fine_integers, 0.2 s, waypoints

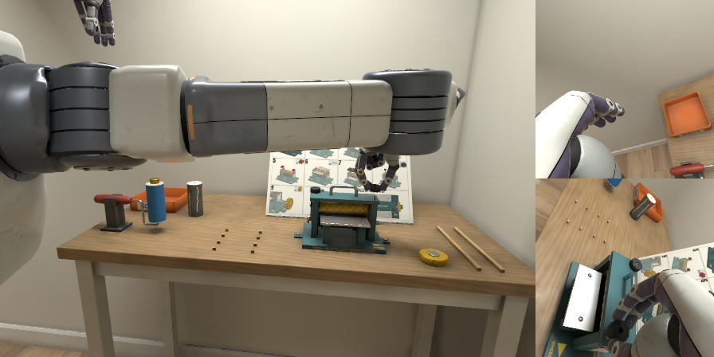R 347 -701 152, 6 -4 -100, 58 81 0, 17, tips 14 29 124, 24 62 125, 6 61 125, -10 43 56, -22 42 51. L 512 -97 476, 0 0 -100, -100 0 0, 96, tips 15 12 123, 21 -106 124, 4 -106 125, -13 -107 122, -28 -104 102. Base. Camera -299 -344 335, 96 -16 -24, -16 -99 1
34669,-70099,15219,9410,29220,-315,1687,1415,2941,12389,2369,6178,12511,580,6078,12464,-997,4306,5611,-2181,4153,5105,51151,-9727,47604,-22209,22205,-4,9600,1505,1197,12309,2111,-10565,12424,396,-10618,12530,-1256,-10691,12154,-2816,-10437,10222,0,0,0

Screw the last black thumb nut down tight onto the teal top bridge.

34982,-70403,14619,7098,29924,-308,205,1571,4458,11974,2191,5315,12243,632,5404,12161,-1021,4259,5578,-2136,4134,5145,51183,-9741,47591,-22215,22215,3,9600,1503,1197,12309,2112,-10565,12424,396,-10618,12530,-1257,-10691,12154,-2817,-10437,10222,-18,6,-6
